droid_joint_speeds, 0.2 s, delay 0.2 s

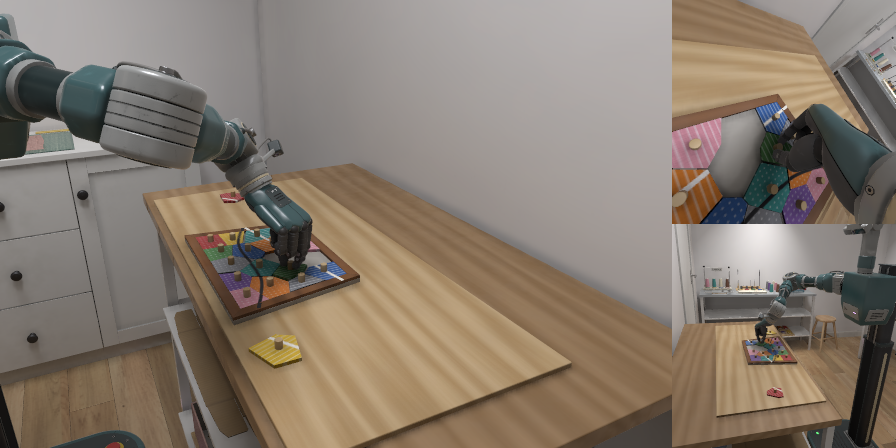R joints 83 59 -107 120 44 -91 124, 473 -260 44, -1 3 -100, 56 -83 -3, 2, tips 15 34 125, 16 57 126, 7 44 70, -10 41 62, -22 40 56. Torso joints 677. Base. Camera 169 -1063 460, 41 83 -38, 90 -44 -1

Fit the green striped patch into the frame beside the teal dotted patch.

[-0.01, 0.00, 0.00, 0.00, -0.01, 0.00, 0.00, 1.00, 0.000, 0.000, 0.000, 0.000, 0.000, 0.000, 0.000, 0.000, 0.000, 0.000, 0.000, 0.000, 0.000, 0.000, 0.000, 0.000, 0.000, 0.000, 0.00]
